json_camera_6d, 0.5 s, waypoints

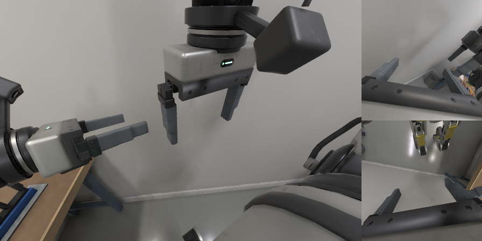R 39 5 216, 0 76 65, -87 32 -37, 110. L -109 5 246, 72 -27 63, 68 14 -72, 110. Base. Head -29 40. Camera 470, 0 -76 -65
{"right": {"position": [0.039, 0.005, 0.216], "rotation": [0.489, 0.564, -0.665, -0.872, 0.316, -0.373], "gripper": 0.110}, "left": {"position": [-0.109, 0.005, 0.246], "rotation": [-0.105, -0.952, -0.287, 0.681, 0.141, -0.718], "gripper": 0.110}, "base": [0.000, 0.000, 0.000], "head": [-0.512, 0.703]}

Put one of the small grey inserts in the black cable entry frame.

{"right": {"position": [0.039, 0.005, 0.216], "rotation": [0.489, 0.564, -0.665, -0.872, 0.316, -0.373], "gripper": 0.110}, "left": {"position": [-0.177, 0.014, 0.322], "rotation": [-0.107, -0.984, -0.144, 0.805, -0.001, -0.593], "gripper": 0.110}, "base": [0.000, 0.000, -0.001], "head": [-0.512, 0.703]}
